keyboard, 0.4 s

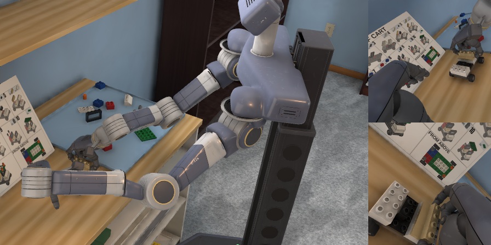R -222 1044 1327, 0 100 10, -90 -4 43, 37, tips 14 11 115, 14 83 116, 7 45 63, -10 43 56, -22 42 51. L -266 928 1067, 13 94 33, 45 24 -86, 96, tips 15 12 123, 21 -106 124, 4 -106 125, -13 -107 122, -28 -104 102. Base. Camera 1098, 6 53 84, 99 -11 0

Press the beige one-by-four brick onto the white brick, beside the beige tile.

R> a1 r11 s1 x15 L> a1 f1
